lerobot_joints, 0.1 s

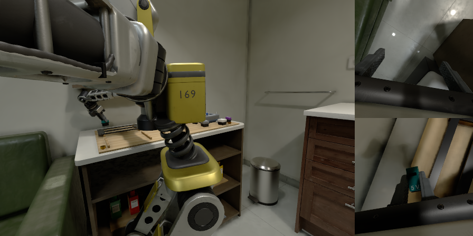R joints 75 69 -79 58 -124 99 115, 376 -665 882, -35 -45 -82, -79 61 0, 22. L joints 102 74 -100 107 -86 91 -107, 403 364 926, 0 0 -100, -65 76 0, 110. Torso joints 360. Base. Camera 25 505 1075, -14 -97 -18, -99 15 -4
{"right_j1.pos": 74.6, "right_j2.pos": 69.0, "right_j3.pos": -79.1, "right_j4.pos": 57.6, "right_j5.pos": -124.0, "right_j6.pos": 99.3, "right_j7.pos": 115.3, "right_grip.pos": 20, "left_j1.pos": 102.2, "left_j2.pos": 73.9, "left_j3.pos": -100.2, "left_j4.pos": 106.9, "left_j5.pos": -86.3, "left_j6.pos": 90.5, "left_j7.pos": -106.7, "left_grip.pos": 100, "t1.pos": 360.0, "forward.pos": 0.0, "left.pos": 0.0, "turn_left.pos": 0.0}

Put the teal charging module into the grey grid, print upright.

{"right_j1.pos": 75.8, "right_j2.pos": 72.7, "right_j3.pos": -78.8, "right_j4.pos": 69.2, "right_j5.pos": -125.2, "right_j6.pos": 100.5, "right_j7.pos": 112.1, "right_grip.pos": 0, "left_j1.pos": 102.2, "left_j2.pos": 73.9, "left_j3.pos": -100.2, "left_j4.pos": 106.9, "left_j5.pos": -86.3, "left_j6.pos": 90.5, "left_j7.pos": -106.7, "left_grip.pos": 100, "t1.pos": 359.9, "forward.pos": 0.0, "left.pos": 0.0, "turn_left.pos": 0.0}
